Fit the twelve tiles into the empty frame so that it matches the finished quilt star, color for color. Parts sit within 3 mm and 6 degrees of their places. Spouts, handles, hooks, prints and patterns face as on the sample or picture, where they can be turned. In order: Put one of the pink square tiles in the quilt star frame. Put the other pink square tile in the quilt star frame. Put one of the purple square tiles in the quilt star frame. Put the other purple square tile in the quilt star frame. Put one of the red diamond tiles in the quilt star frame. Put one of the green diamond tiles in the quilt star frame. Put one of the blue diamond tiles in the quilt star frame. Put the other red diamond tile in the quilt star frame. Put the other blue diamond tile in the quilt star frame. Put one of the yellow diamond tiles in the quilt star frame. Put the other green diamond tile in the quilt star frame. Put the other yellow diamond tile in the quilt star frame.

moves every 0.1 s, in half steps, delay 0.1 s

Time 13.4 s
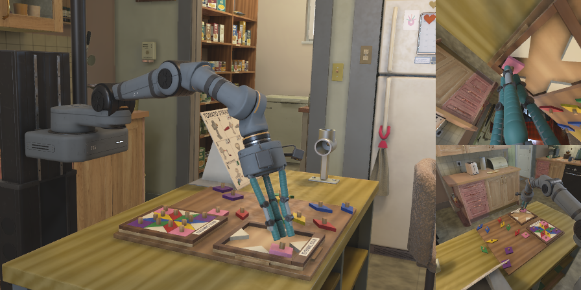C509 R538586502527592470420539546021e476506563

R500516503
R497512500
R497510497
hold
R500502500
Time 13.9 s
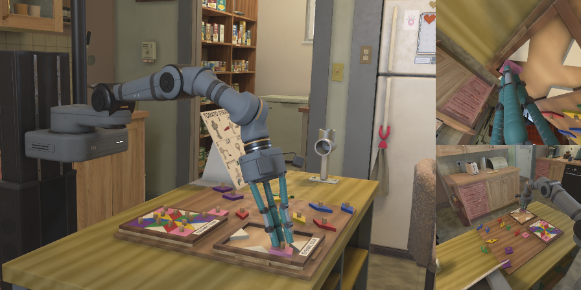C509 R537590502526592470419538546021e477508563

hold
R500502500500500500479
hold
hold
hold
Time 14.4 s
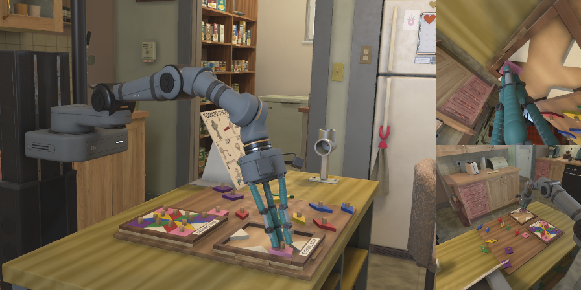C509 R537591502526592469419538546017e477508563

hold
hold
R500498500
R500490500
R500482500
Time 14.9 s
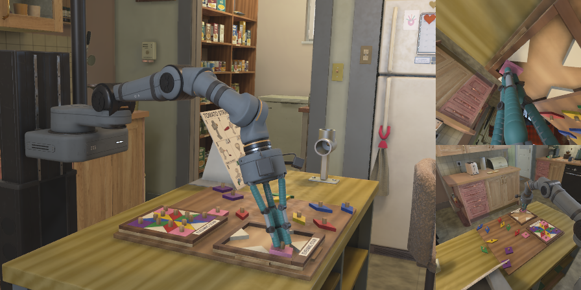C509 R537591502526592470419538546012e477508563

R500478500
R500478500
R500486500
hold
hold
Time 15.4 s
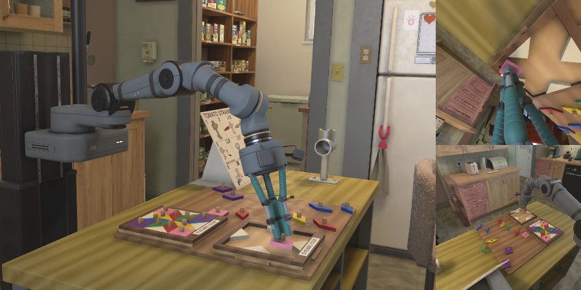C509 R537586502526592469419538546012e476506564

hold
R500496500501504496500
R500492500504510490500
R499492499505512486500
R499496499505512486500
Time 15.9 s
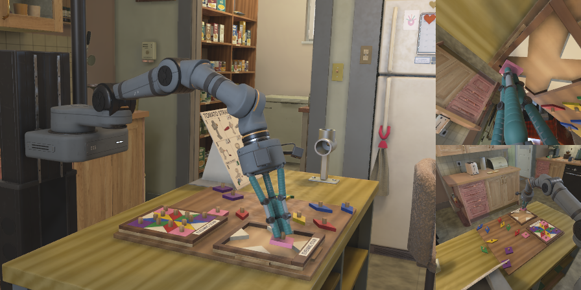C509 R537585502529591470424541550012e475504564

R499504499504512487500
R500508500502510489500
R499512501503506494500
R500514500
R500512500500500500500
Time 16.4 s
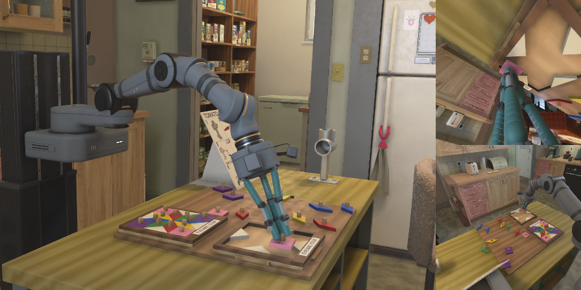C509 R537586502535589470432546557012e473501565

hold
R500498500
hold
hold
hold
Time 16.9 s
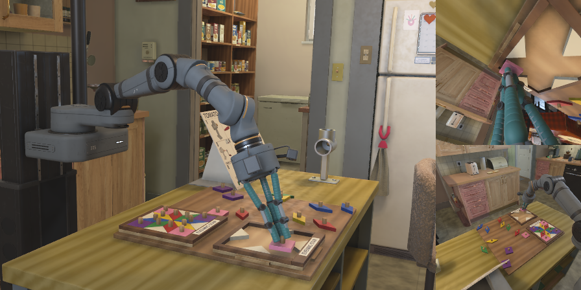C509 R537587502535589470432546557012e473502565

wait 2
R504500498
R508500497500500497500
R507504495
R503508497
R501510499
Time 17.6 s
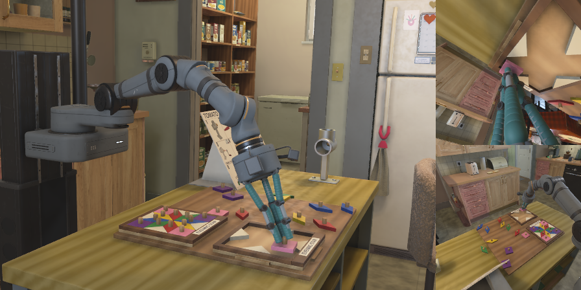C509 R538588501536588470433547557012e473503564

R500512500
R501512499500502500500
R501510496500510500500
R503508494500516500500
R501508496500514500500
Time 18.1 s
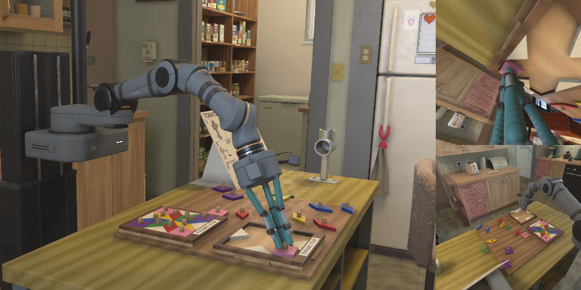C509 R538591501535588469435547559012e474505564

R501506496499508501500
R501502496499504501500
R500502500500502500500
hold
hold
